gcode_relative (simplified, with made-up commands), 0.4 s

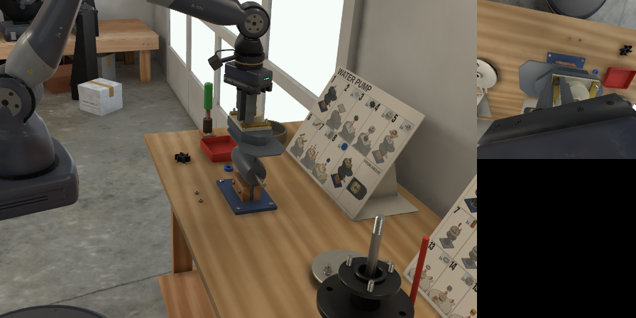R 531 -206 240, -1 0 -100, -23 97 1, 16. Base. Camera -101 -1210 700, 47 77 -43, 86 -51 4

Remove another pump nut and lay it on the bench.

G91 G1 X-0.2 Y0.6 Z-2.3 A0.0 B0.0 C0.0 S0.9
